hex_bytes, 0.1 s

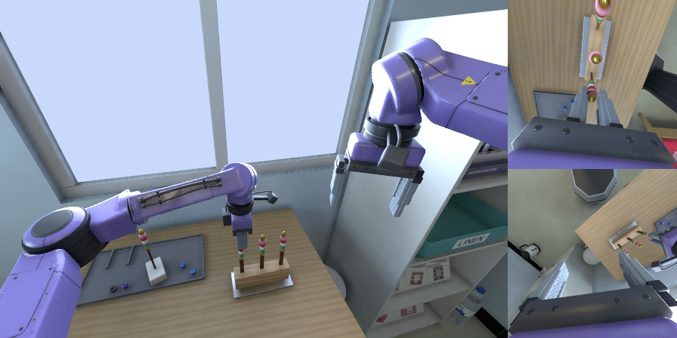R 202 249 301, 0 100 0, -97 0 25, 94. L -35 483 413, 0 100 0, 16 0 -99, 21. Base. Camera 698, 0 51 86, 100 0 0

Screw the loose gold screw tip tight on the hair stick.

8008008008008008000007FC7FD803800800590B3A800800800
